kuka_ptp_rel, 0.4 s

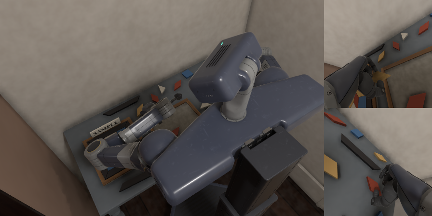R joints 88 50 -75 77 65 -59 -29, 473 -486 31, 0 0 -100, 99 13 0, 23, tips 16 20 107, 16 74 108, 6 43 74, -10 40 66, -21 39 60. L joints 33 60 -98 117 22 -99 90, 417 76 100, 0 0 -100, -98 -19 0, 18, tips 17 -24 107, 17 -69 108, 6 -45 62, -10 -42 56, -22 -42 51. Torso joints 609. Base. Camera -238 335 1133, 54 -25 -81, -52 -85 -8

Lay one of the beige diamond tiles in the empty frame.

R: PTP_REL {A1 0.03, A2 0.04, A3 -0.02, A4 0.22, A5 -0.11, A6 -0.08, A7 0.21}
R: GRIP(23.7)
L: PTP_REL {A1 -8.11, A2 -4.49, A3 -7.55, A4 -3.20, A5 -6.84, A6 4.14, A7 3.98}
L: GRIP(2.4)
